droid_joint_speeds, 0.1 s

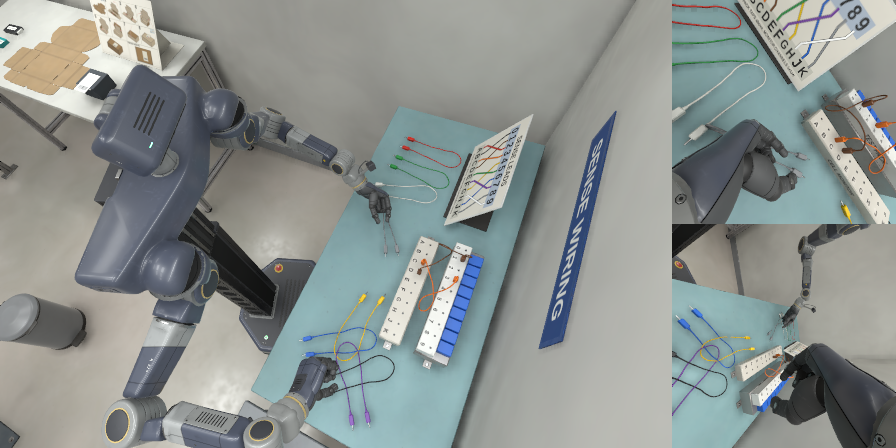R joints 98 80 -79 96 126 -80 -115, 401 -371 307, 56 10 -82, -17 99 0, 14, tips 15 26 124, 15 68 125, 6 43 74, -10 40 66, -22 39 59. L joints 84 43 -109 96 -128 36 -92, 488 151 89, 23 -87 -44, -69 -47 56, 14, tips 14 -26 124, 15 -67 126, 7 -44 74, -10 -41 66, -21 -39 60. Torso joints 737. Base. Camera 522 -411 1222, -15 42 -89, 99 11 -12

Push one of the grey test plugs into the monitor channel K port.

[-0.01, 0.00, 0.00, -0.01, 0.00, 0.00, 0.00, 0.85, 0.000, 0.000, 0.000, 0.000, 0.000, 0.000, 0.000, 0.000, 0.000, 0.000, 0.000, 0.000, 0.000, 0.000, 0.000, -0.26, 0.05, 0.00, -0.16, -0.04, -0.22, -0.53, 0.85, 0.000, 0.000, 0.000, 0.000, 0.000, 0.000, 0.000, 0.000, 0.000, 0.000, 0.000, 0.000, 0.000, 0.000, 0.000, -0.002, 0.000, 0.000, 0.00]
